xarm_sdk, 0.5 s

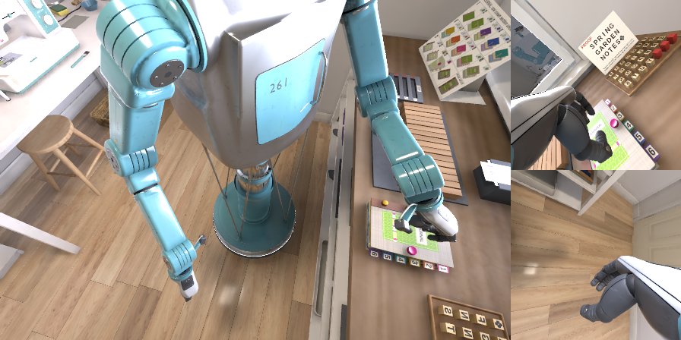R 145 -444 619, -51 -21 -84, 86 -24 -46, 40, tips 15 19 125, 21 74 125, 4 75 126. L 526 74 886, 1 0 -100, -88 -47 0, 22, tips 17 -21 106, 17 -72 107, 7 -44 74. Base. Camera 396 -347 1464, -41 37 -84, 67 74 0
right.set_servo_cartesian([144.6, -443.7, 619.2, -151.2, 17.2, 83.8])
right.set_gripper_position(354)
right.move_thumb(14.9, 19.4, 124.6)
right.move_index(21.1, 74.2, 125.3)
right.move_middle(4.1, 74.5, 125.6)
left.set_servo_cartesian([526.5, 74.0, 886.2, -179.7, -0.5, -61.8])
left.set_gripper_position(193)
left.move_thumb(16.8, -21.1, 106.0)
left.move_index(16.7, -72.2, 107.4)
left.move_middle(6.5, -43.7, 74.5)
base.move(0.0, 0.0, 0.0)

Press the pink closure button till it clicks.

right.set_servo_cartesian([144.3, -444.0, 619.1, -151.2, 17.2, 83.8])
right.set_gripper_position(359)
right.move_thumb(14.9, 18.8, 124.9)
right.move_index(21.1, 73.9, 126.0)
right.move_middle(4.2, 74.7, 125.6)
left.set_servo_cartesian([523.4, 72.2, 894.8, -179.9, -0.2, -61.8])
left.move_thumb(16.7, -21.2, 105.9)
left.move_index(16.9, -72.0, 107.2)
left.move_middle(6.5, -43.7, 74.6)
base.move(0.0, -0.2, 0.0)
